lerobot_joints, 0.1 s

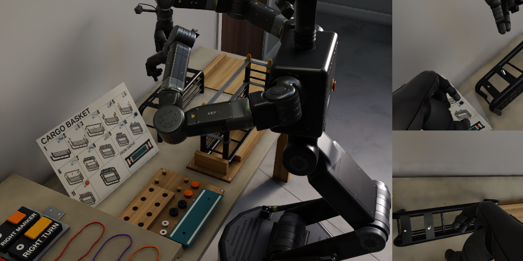R joints 101 29 -84 64 -87 100 -96, 571 -163 280, -41 48 -78, 53 -57 -63, 36, tips 15 21 125, 24 72 126, 6 72 125, -10 40 66, -21 39 60. L joints 80 22 -56 108 50 -102 53, 500 36 295, -1 0 -100, -97 24 1, 22, tips 15 -21 125, 15 -72 126, 7 -44 74, -10 -40 66, -22 -39 60. Torso joints 243. Base. Camera -117 1383 1180, 27 -75 -60, -94 -34 0
{"right_j1.pos": 101.0, "right_j2.pos": 28.9, "right_j3.pos": -83.9, "right_j4.pos": 64.2, "right_j5.pos": -87.0, "right_j6.pos": 99.6, "right_j7.pos": -96.1, "right_grip.pos": 38, "right_thumb_x.pos": 14.9, "right_thumb_y.pos": 21.1, "right_thumb_z.pos": 124.8, "right_index_x.pos": 23.6, "right_index_y.pos": 72.4, "right_index_z.pos": 125.6, "right_middle_x.pos": 6.5, "right_middle_y.pos": 72.1, "right_middle_z.pos": 125.3, "right_ring_x.pos": -9.6, "right_ring_y.pos": 40.3, "right_ring_z.pos": 65.9, "right_little_x.pos": -20.9, "right_little_y.pos": 38.6, "right_little_z.pos": 59.7, "left_j1.pos": 79.6, "left_j2.pos": 22.0, "left_j3.pos": -56.1, "left_j4.pos": 108.2, "left_j5.pos": 50.0, "left_j6.pos": -101.7, "left_j7.pos": 53.4, "left_grip.pos": 22, "left_thumb_x.pos": 15.1, "left_thumb_y.pos": -21.2, "left_thumb_z.pos": 124.6, "left_index_x.pos": 14.9, "left_index_y.pos": -71.9, "left_index_z.pos": 125.7, "left_middle_x.pos": 6.5, "left_middle_y.pos": -43.6, "left_middle_z.pos": 74.1, "left_ring_x.pos": -9.7, "left_ring_y.pos": -40.5, "left_ring_z.pos": 66.0, "left_little_x.pos": -21.5, "left_little_y.pos": -38.9, "left_little_z.pos": 59.7, "t1.pos": 242.6, "forward.pos": 0.0, "left.pos": 0.0, "turn_left.pos": 0.0}

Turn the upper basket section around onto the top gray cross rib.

{"right_j1.pos": 99.9, "right_j2.pos": 27.3, "right_j3.pos": -84.7, "right_j4.pos": 59.1, "right_j5.pos": -88.9, "right_j6.pos": 98.1, "right_j7.pos": -110.6, "right_grip.pos": 38, "right_thumb_x.pos": 15.0, "right_thumb_y.pos": 20.9, "right_thumb_z.pos": 124.8, "right_index_x.pos": 23.6, "right_index_y.pos": 71.8, "right_index_z.pos": 125.6, "right_middle_x.pos": 6.4, "right_middle_y.pos": 71.9, "right_middle_z.pos": 125.3, "right_ring_x.pos": -9.7, "right_ring_y.pos": 40.1, "right_ring_z.pos": 65.0, "right_little_x.pos": -21.4, "right_little_y.pos": 38.9, "right_little_z.pos": 59.0, "left_j1.pos": 79.2, "left_j2.pos": 17.4, "left_j3.pos": -59.1, "left_j4.pos": 105.6, "left_j5.pos": 45.5, "left_j6.pos": -101.9, "left_j7.pos": 57.3, "left_grip.pos": 22, "left_thumb_x.pos": 15.3, "left_thumb_y.pos": -21.1, "left_thumb_z.pos": 124.6, "left_index_x.pos": 14.8, "left_index_y.pos": -72.0, "left_index_z.pos": 125.7, "left_middle_x.pos": 6.5, "left_middle_y.pos": -43.6, "left_middle_z.pos": 74.2, "left_ring_x.pos": -9.8, "left_ring_y.pos": -40.6, "left_ring_z.pos": 65.8, "left_little_x.pos": -20.9, "left_little_y.pos": -39.6, "left_little_z.pos": 59.4, "t1.pos": 242.6, "forward.pos": -0.2, "left.pos": -0.1, "turn_left.pos": 0.0}
